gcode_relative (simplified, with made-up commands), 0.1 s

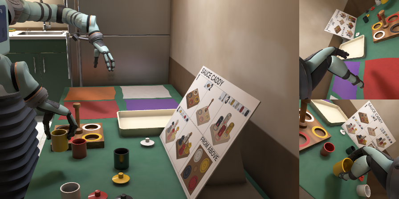R 348 -345 111, 1 0 -100, 99 16 1, 40, tips 13 9 105, 17 62 105, 3 62 105. L 438 172 202, 0 0 -100, -70 72 0, 81, tips 13 10 103, 18 -89 104, 3 -89 105. Base. Camera 531 -1219 483, 8 95 -29, 100 -8 1

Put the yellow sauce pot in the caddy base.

T1 G91 G1 X4.7 Y12.8 Z0.8 A0.3 B-0.2 C0.9 S25.3
